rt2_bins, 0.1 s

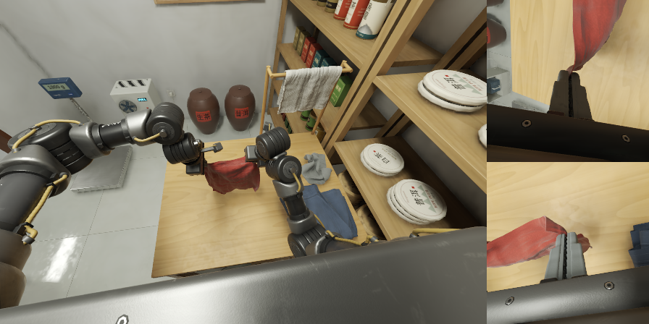R 520 -117 1069, 41 11 -91, 1 -99 -11, 2. L 530 79 1072, 39 -13 -91, -91 9 -40, 2. Base. Head -9 54. Camera 122 -11 1626, 58 -9 -81, -15 -99 0

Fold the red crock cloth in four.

0 129 128 136 128 128 128 255 128 128 135 128 127 131 246 128 128 128 128 128
